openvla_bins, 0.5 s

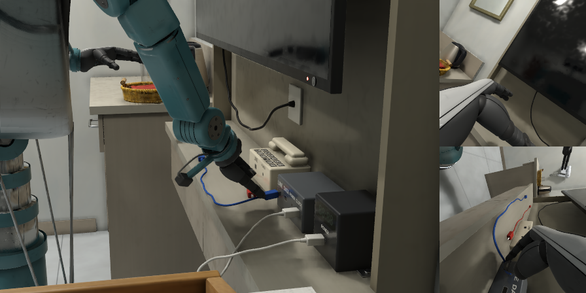R 74 86 1134, 67 70 25, -11 -24 96, 0, tips 14 36 124, 18 50 124, 7 45 63. L -243 -227 1589, 85 30 -42, -51 32 -80, 96, tips 15 12 123, 21 -106 124, 4 -106 125. Base. Camera 405, 0 -97 -25

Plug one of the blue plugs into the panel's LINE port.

128 124 129 128 128 128 1 128 127 129 128 129 129 128 128 128 128 128 128 128 128 128 255 128 128 128 128 128 128 128 128 128 128 128 128
